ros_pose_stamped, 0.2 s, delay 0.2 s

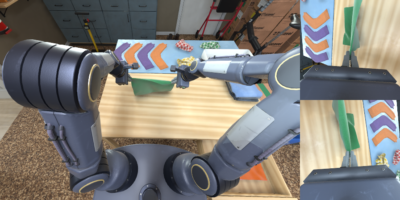R 516 -122 996, 41 33 -85, 91 -8 41, 3. L 506 134 1019, 42 -20 -89, -91 -4 -42, 3. Base. Camera 42 2 1528, 54 2 -84, 3 -100 0
right_pose: {position: {x: 0.5156, y: -0.1224, z: 0.9961}, orientation: {x: 0.681, y: 0.679, z: 0.274, w: 0.030}}
right_gripper: {position: 0.0028}
left_pose: {position: {x: 0.5065, y: 0.1339, z: 1.0191}, orientation: {x: -0.685, y: 0.688, z: -0.225, w: 0.080}}
left_gripper: {position: 0.0033}
base: {forward: 0.0000, left: 0.0000, turn_left: 0.000}

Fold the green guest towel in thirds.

right_pose: {position: {x: 0.4786, y: -0.1231, z: 0.9694}, orientation: {x: 0.682, y: 0.682, z: 0.265, w: 0.020}}
right_gripper: {position: 0.0000}
left_pose: {position: {x: 0.4686, y: 0.1345, z: 0.9906}, orientation: {x: -0.688, y: 0.689, z: -0.218, w: 0.072}}
left_gripper: {position: 0.0036}
base: {forward: 0.0001, left: 0.0000, turn_left: 0.000}
